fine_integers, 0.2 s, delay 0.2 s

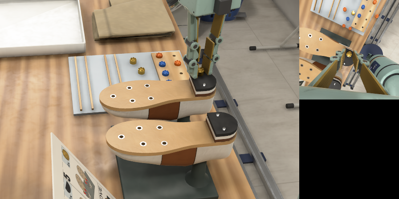R 483 -127 1076, 0 0 -100, -96 -28 0, 29. Base. Camera 818 810 1737, -17 -77 -62, -98 18 5
48304,-12749,107624,-25075,18870,-29,2896,0,0,0

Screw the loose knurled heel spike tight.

48318,-12759,107620,-29922,9690,9,2900,2,9,3
